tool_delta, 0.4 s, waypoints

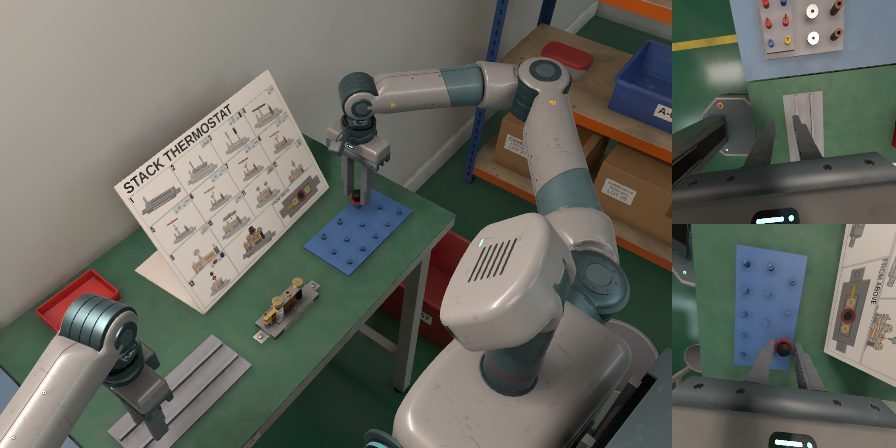R 37 979 970, 0 100 0, -77 0 63, 34. L -290 909 419, 1 100 0, -80 1 60, 33. Base. Camera 1026, -1 74 67, 100 1 0

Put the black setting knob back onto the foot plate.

R500499491500500500478 L500500500 B500500500
